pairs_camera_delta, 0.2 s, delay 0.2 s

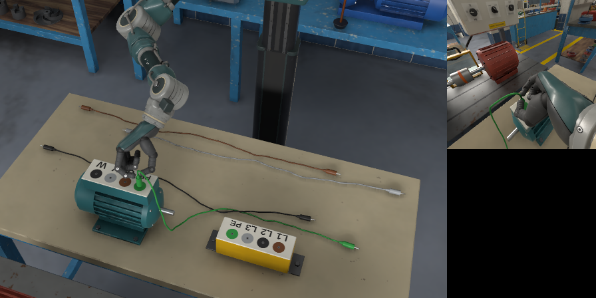R -205 71 1221, 12 98 14, -97 15 -18, 2, tips 18 34 107, 19 58 108, 6 44 74, -10 41 66, -21 39 60. Base. Camera 1163, 0 -67 -75

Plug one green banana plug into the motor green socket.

position x=+0 y=+2 z=+3 grip=-2 thumb thumb_x=+0 thumb_y=+2 thumb_z=-1 index index_x=+0 index_y=-1 index_z=+0 middle middle_x=+0 middle_y=+0 middle_z=+0 ring ring_x=+0 ring_y=+0 ring_z=-1 little little_x=+0 little_y=+0 little_z=-1
